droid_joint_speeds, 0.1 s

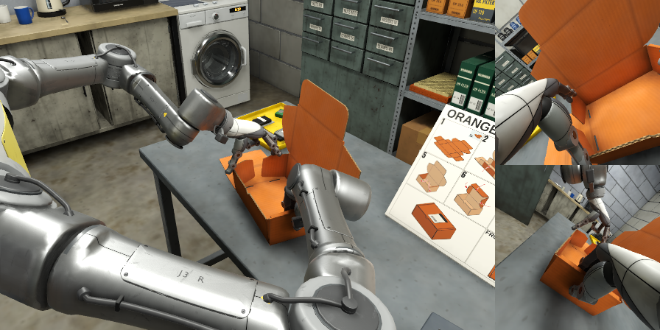R joints 57 61 -64 109 102 -39 -35, 609 -139 52, 6 22 -97, 17 96 23, 6, tips 16 38 134, 25 61 135, 7 60 135, -11 47 61. L joints 68 47 -82 119 26 -77 93, 644 77 87, 15 0 -99, -99 6 -15, 104, tips 7 26 126, 25 -121 131, 7 -114 135, -11 -43 71. Torso joints 672. Base. Camera 155 -675 667, 44 71 -55, 84 -54 -3

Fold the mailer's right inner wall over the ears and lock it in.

[0.00, 0.00, 0.00, 0.00, -0.01, 0.00, 0.01, 1.00, 0.000, 0.000, 0.000, 0.000, 0.000, 0.000, 0.000, 0.000, 0.000, 0.000, 0.000, 0.000, -0.01, 0.00, 0.00, 0.00, -0.01, 0.00, 0.00, 0.00, 0.000, 0.000, 0.000, 0.000, 0.000, 0.000, 0.000, 0.000, 0.000, 0.000, 0.000, 0.000, 0.003, 0.000, 0.000, 0.00]
